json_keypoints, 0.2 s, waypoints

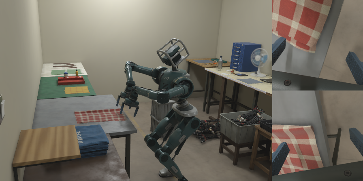R 465 -57 842, 30 1 -95, -95 0 -30, 110. L 479 128 843, 30 0 -95, -95 2 -30, 110. Base. Camera 1033 2000 1639, -30 -91 -29, -95 31 2
{"right": {"points": [428.9, -58.4, 956.3, 526.6, -57.0, 861.0, 402.5, -56.8, 822.4]}, "left": {"points": [442.8, 128.0, 957.3, 417.3, 129.7, 823.2, 541.1, 127.1, 862.6]}, "base": [0.0, 0.0, 0.000]}

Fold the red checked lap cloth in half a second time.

{"right": {"points": [430.4, -59.6, 937.2, 528.3, -59.8, 842.2, 404.3, -58.9, 803.2]}, "left": {"points": [443.3, 126.2, 938.2, 417.9, 127.8, 804.2, 541.7, 125.1, 843.7]}, "base": [0.1, 0.0, 0.000]}
